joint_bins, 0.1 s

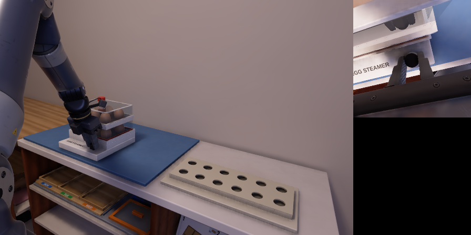R joints -35 47 82 -17 37 47, 527 284 66, 31 0 -95, 1 -100 0, 24. Torso joints 547. Base. Camera -15 -344 426, 85 44 -29, 48 -88 6

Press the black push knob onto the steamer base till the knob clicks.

128 128 128 128 128 128 37 128 128 128 128
